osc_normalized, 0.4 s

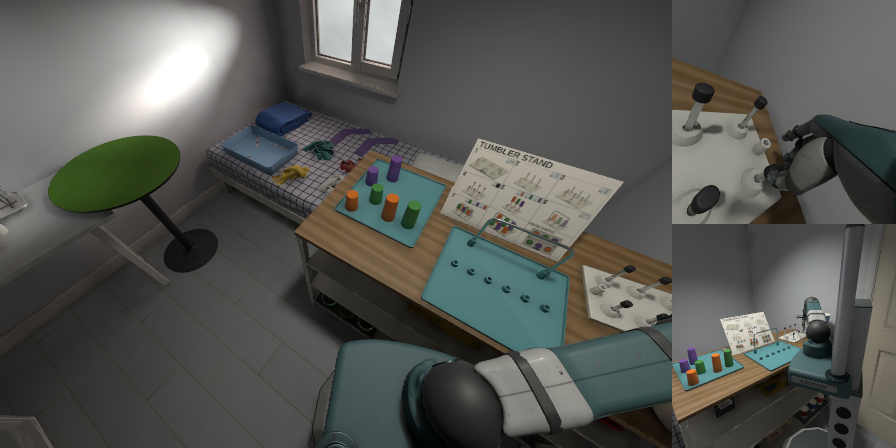R 369 -742 94, 4 -9 -100, 36 -93 10, 29, tips 16 31 124, 24 103 125, 6 47 123. Base. Camera 12 189 765, 60 12 -79, 20 -98 0

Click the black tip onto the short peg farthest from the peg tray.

[0.003, 0.000, 0.040, 0.006, 0.000, 0.001, 0.50, 0.000, 0.027, -0.011, -0.003, -0.016, 0.005, -0.004, -0.014, -0.009, 0.000, 0.000, 0.000]
